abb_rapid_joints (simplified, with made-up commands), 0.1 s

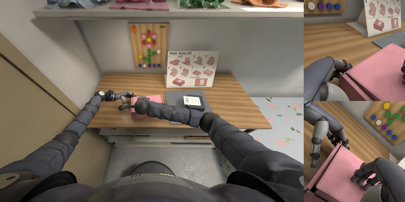R joints 49 9 -78 98 11 -88 74, 498 69 879, 7 0 -100, 99 8 7, 48, tips 15 17 124, 21 78 125, 4 81 125, -13 75 122, -27 77 109. L joints 31 27 -28 63 92 -60 -15, 581 146 832, -29 -68 -67, -92 39 0, 96, tips 15 10 123, 21 -102 125, 4 -104 125, -13 -103 122, -28 -102 103. Torso joints 746. Base. Head 0 53. Camera 124 0 1449, 61 0 -80, 0 -100 0
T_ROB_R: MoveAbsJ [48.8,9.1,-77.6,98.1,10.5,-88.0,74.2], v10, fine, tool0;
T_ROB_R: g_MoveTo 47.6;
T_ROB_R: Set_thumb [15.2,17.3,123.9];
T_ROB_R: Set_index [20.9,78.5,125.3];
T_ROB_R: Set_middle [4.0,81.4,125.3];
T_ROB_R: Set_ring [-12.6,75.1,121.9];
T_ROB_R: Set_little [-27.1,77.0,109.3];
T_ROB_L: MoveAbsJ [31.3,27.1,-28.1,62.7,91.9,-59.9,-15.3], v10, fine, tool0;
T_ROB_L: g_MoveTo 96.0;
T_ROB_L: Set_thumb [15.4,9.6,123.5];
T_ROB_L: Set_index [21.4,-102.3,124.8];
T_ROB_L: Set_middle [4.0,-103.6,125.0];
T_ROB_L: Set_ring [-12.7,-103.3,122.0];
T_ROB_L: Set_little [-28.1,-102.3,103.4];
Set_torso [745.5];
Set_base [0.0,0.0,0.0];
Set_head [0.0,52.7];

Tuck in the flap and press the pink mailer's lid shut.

T_ROB_R: MoveAbsJ [49.4,7.8,-74.5,94.4,18.6,-89.0,70.2], v150, fine, tool0;
T_ROB_R: g_MoveTo 44.5;
T_ROB_R: Set_thumb [15.4,19.0,124.0];
T_ROB_R: Set_index [20.8,77.2,125.3];
T_ROB_R: Set_middle [4.0,77.8,125.1];
T_ROB_R: Set_ring [-12.6,73.5,121.9];
T_ROB_R: Set_little [-27.1,75.5,109.3];
T_ROB_L: MoveAbsJ [31.3,27.2,-28.1,62.8,92.0,-60.0,-15.3], v10, fine, tool0;
T_ROB_L: Set_thumb [15.5,9.1,123.4];
T_ROB_L: Set_index [21.6,-99.6,125.6];
T_ROB_L: Set_middle [4.1,-103.8,124.9];
T_ROB_L: Set_ring [-12.6,-103.5,122.0];
T_ROB_L: Set_little [-28.2,-102.6,103.3];
Set_base [-0.2,0.0,0.0];
